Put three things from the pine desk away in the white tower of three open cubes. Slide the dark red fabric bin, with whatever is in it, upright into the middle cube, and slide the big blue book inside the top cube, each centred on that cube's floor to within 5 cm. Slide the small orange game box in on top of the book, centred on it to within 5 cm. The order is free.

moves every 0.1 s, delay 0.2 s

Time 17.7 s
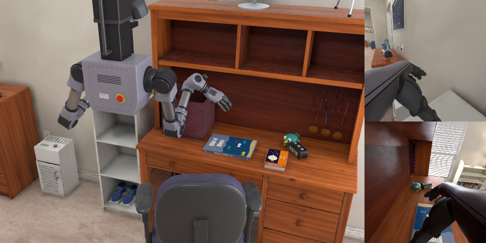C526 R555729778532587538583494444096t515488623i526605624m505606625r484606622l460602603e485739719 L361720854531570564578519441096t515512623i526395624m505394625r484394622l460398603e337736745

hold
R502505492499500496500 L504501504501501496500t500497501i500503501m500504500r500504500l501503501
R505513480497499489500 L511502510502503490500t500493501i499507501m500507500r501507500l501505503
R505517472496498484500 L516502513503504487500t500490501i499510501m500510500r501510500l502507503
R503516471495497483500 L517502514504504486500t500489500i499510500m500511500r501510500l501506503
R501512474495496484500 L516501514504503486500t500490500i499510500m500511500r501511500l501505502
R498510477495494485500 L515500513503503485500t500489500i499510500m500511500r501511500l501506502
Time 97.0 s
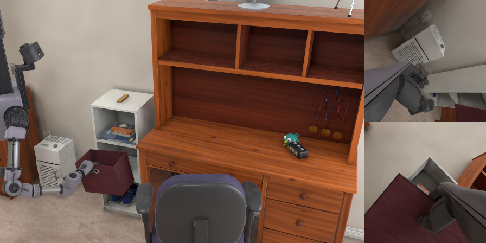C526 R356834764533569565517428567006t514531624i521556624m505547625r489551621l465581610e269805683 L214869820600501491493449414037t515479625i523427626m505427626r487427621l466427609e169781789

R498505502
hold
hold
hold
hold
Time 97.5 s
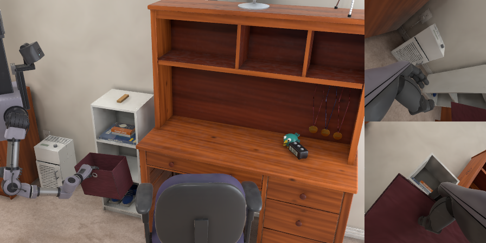C526 R353840766533568565519427566006t514531624i521556624m505547625r489551621l465581610e265808688 L215869820600501490492449414037t515479625i523427626m505427626r487427621l466427609e169781789

hold
R501499500
R501499499
hold
Rt506535483i500494498
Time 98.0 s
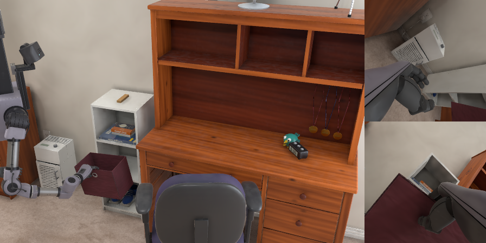C526 R353840766533568565519427566006t514531624i521556624m505547625r489551621l465581610e265808688 L215870820600501490492449414037t515479625i523427626m505427626r487427621l466427609e169781789

hold
hold
hold
hold
hold
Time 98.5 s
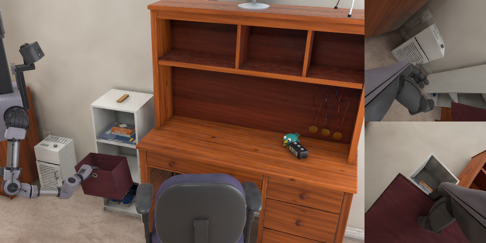C526 R353841766533568565519427566005t515531624i521556624m505547625r489551621l465581610e265808688 L215870820600501490492449414037t515479625i523427626m505427626r487427621l466427609e169781789

hold
hold
hold
hold
R503497505504500500500
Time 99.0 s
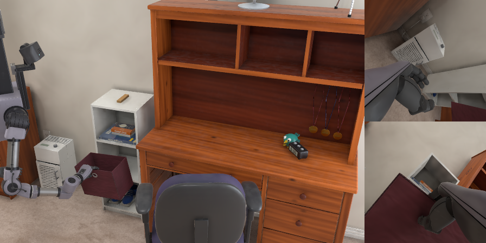C526 R353841766533568565519427566005t515531624i521556624m505547625r489551621l465581610e265808688 L215870820600501490492449414037t515479625i523427626m505427626r487427621l466427609e169781789

R505496510505500501500
R506495512505500501500
R506495512504500501500
R507496514504500501500
R507497516504500501500
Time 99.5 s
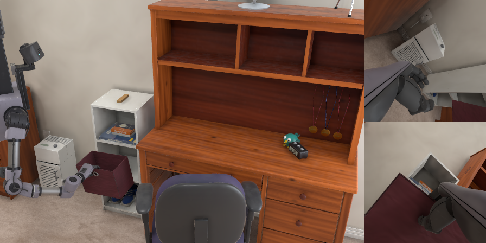C526 R355840769532567567521426564005t515531624i521556624m505547625r489551621l465581610e267809691 L215870820600501490492449414037t515479625i523427626m505427626r487427621l466427609e169781789

R508497521
R509497525
R510498527
R511498528
R511498529
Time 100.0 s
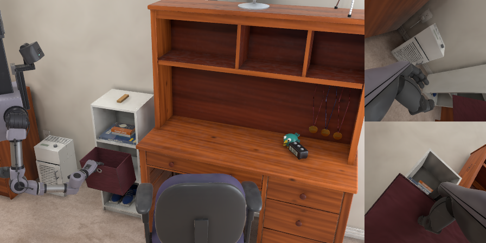C526 R359839779530567568523426563005t515531624i521556624m505547625r489550621l465581610e271813700 L215870819600501491492449414037t515479625i523427626m505427626r487427621l466427609e169781789

R511498530
R512499533
R513499535
R513499537
R513500536503500499500
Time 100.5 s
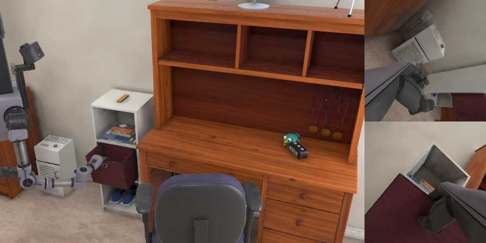C526 R365840795530567568523426563005t515531624i521557624m505547625r489550621l465581610e277815716 L215870819600501491492449414037t515479625i523427626m505427626r487427621l466427609e169781789

R512501532
R511502527
R509503521503500500500
R507504517
R504502509502500500500
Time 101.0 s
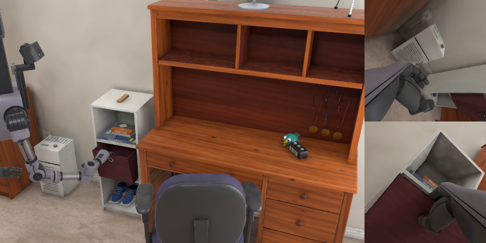C526 R372841814530566569523425562005t515532623i521557624m505547625r489550621l465581610e285815732 L215870820600501491492449414037t515479625i523427626m505427626r487427621l466427609e169781789

hold
hold
hold
hold
hold
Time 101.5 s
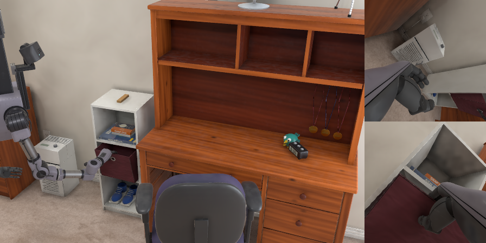C526 R374843818529567569524426562005t515532623i521557624m505547625r489550621l465581610e288814736 L215870819600501490492449414037t515479625i523427626m505427626r487427621l466427609e169781789

R500498500503500500500
R500498500
R500499500500500500500t502518494i500497499m500495497r500499499
R500498501t501500500i500501500m500499500r500499500
R501497500t500499500m500501500r500501500l500501500
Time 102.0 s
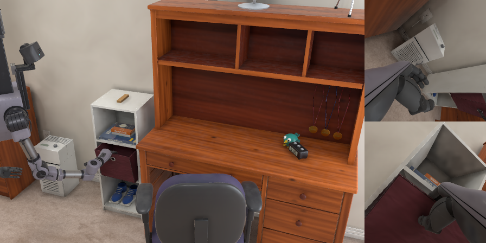C526 R374843818529567569525426562005t515532623i521557624m505547625r489550621l465581610e288814736 L215870820600501490492449414037t515479625i523427626m505427626r487427621l466427609e169781789

R500497500i500501500
R500498499t500501499i500501500m500501499r500502500l500502500
R499498498t500501499i500501500m500501499l500502500
Rt500498499i500505500m500506500r500505500l499505500
R500498499t501495500i501511501m500512500r499514500l498507499
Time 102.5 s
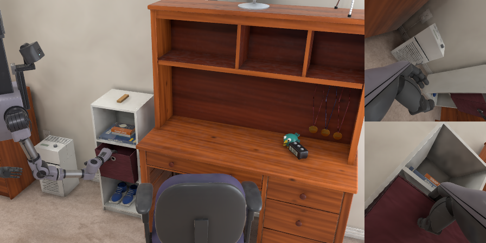C526 R374842819528567568525426563011t515528624i521559624m505548625r489552621l465582610e288814736 L215870820600501490492449414037t515479625i523427626m505427626r487427621l466427609e169781789

R500498499t501491501i502517501m500519501r498520500l498509498
R500498499t500490501i502517501m500519501r499515500l498509497
R500493500500499500500t500490501i501513500m500513500r499512500l498509496
R500484500500497501500i501508500m500511500r499508500
R500477498501495501500t500497500i500502500
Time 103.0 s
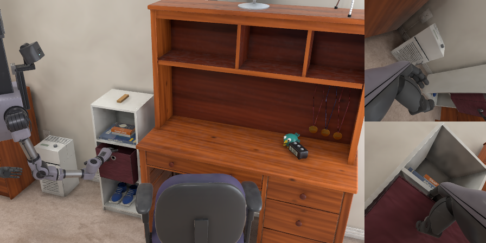C526 R374841818529567569524426562037t515519624i523576625m505567626r487571621l462593608e287814735 L215870820600501490492449414037t515479625i523427626m505427626r487427621l466427609e169781789

R500475494501495501500t500501500i500498500r500502500l500502499
R497481485500496501500i500497500l500501499
R493493473i500497500l500501500
R492509470i500498500l500501500
R496524478498501500500i500498500l500501500
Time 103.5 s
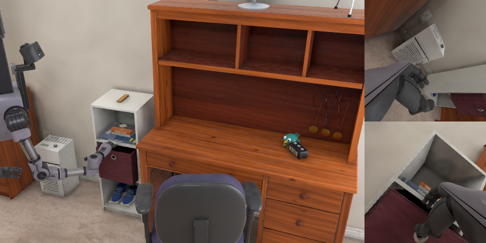C526 R373830815523567571521426564050t515515625i524581625m505578625r486579621l462596606e289814731 L215870820600501490492449414037t515479625i523427626m505427626r487427621l466427609e169781789

R501538489496501501500l500499501
R505545498496502502500l500498501
R507546503495502502500l501498501
R507542506495502501500l500498501
R507531511496501501500
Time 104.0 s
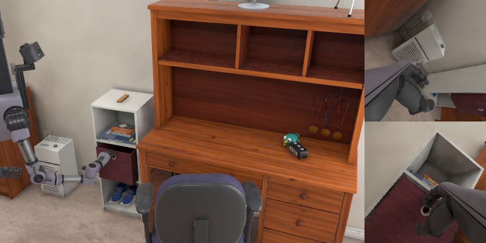C526 R372845805522570567523429566048t515515625i523578625m505578625r486578621l462594607e288815725 L215870819600501490492449414037t515479625i523427626m505427626r487427621l466427609e169781789

R508514519l501498501
R510503525l501498501
R510500528l501497501
R510500529m500502500
R509500528l501498501
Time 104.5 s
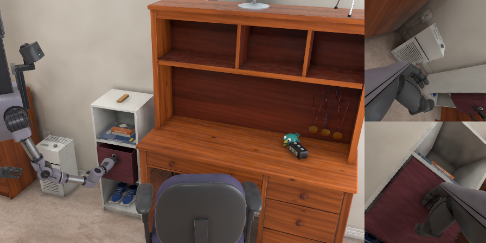C526 R376858813522574564525433569047t515515625i523578625m505577625r486578621l463592608e296813734 L215870819600501490492449414037t515479625i523427626m505427626r487427621l466427609e169781789

R508499521l500498501
R504499511m500503500
Rl501497500
Rl500499500
R500500501m500504501l500498500
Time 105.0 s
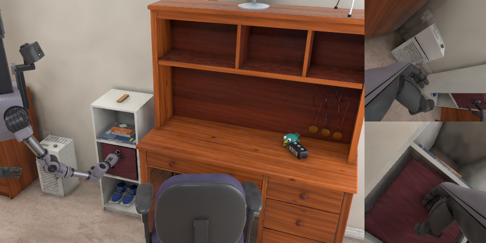C526 R380858824522574563526433569047t515515625i523578625m505576625r486578621l463588609e302809743 L215870820600501490492449414037t515479625i523427626m505427626r487427621l466427609e169781789

R498498493t500496500i500504500m500507501r500504500l500502500
R492493477t500493500i501507500m500512500r499507500
R487490463t500490500i501510500m500511500r499510500l499505499
R484490459t500489500i501511500m500509500r499511500l498508497
R485490460500500500500t500488500i501511500m500508500r499511500l498508497
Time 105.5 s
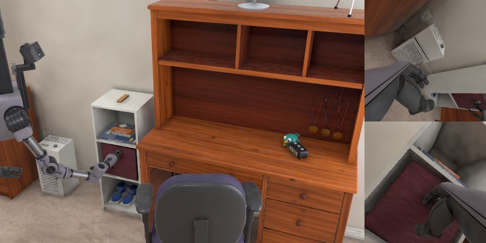C526 R379857820522574563526433570056t515512625i524582625m505584626r486582621l463588609e299811739 L215869820600501490492449414037t515479625i523427626m505427626r487427621l466427609e169781789

R486489462i501508500m500506500r499508500l498507497
R490491471l499504498
R495496485500500500500l500501499
hold
Rl500500501
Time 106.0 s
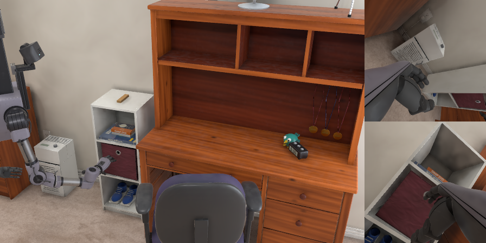C526 R371851800523574563526433570084t515497625i525596625m505597626r485596621l461597606e287815722 L215870819600501490492449414037t515479625i523427626m505427626r487427621l466427609e169781789

Rl500501500
hold
hold
R500501498
hold
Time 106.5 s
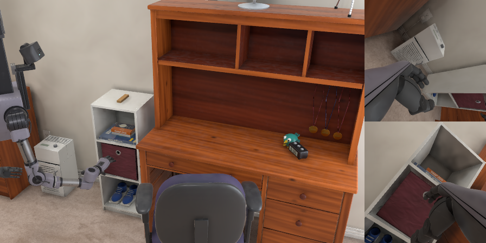C526 R371851799523574563526433570085t515497625i525596625m505597626r485596621l462596606e287815721 L215870820600501490492449414037t515479625i523427626m505427626r487427621l466427609e169781789

hold
hold
hold
hold
hold
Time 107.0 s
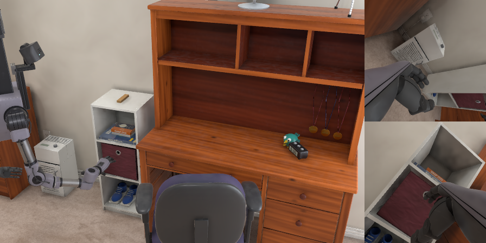C526 R371851799523574563526433570085t515497625i525596625m505597626r485596621l462595607e287815721 L215870820600501490492449414037t515479625i523427626m505427626r487427621l466427609e169781789

hold
hold
hold
hold
hold
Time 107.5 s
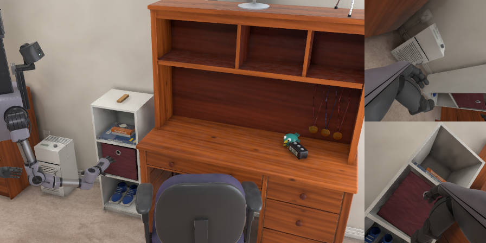C526 R371851799523574563526433570085t515497625i525596625m505597626r485596621l462595607e287815721 L215870820600501490492449414037t515479625i523427626m505427626r487427621l466427609e169781789

done
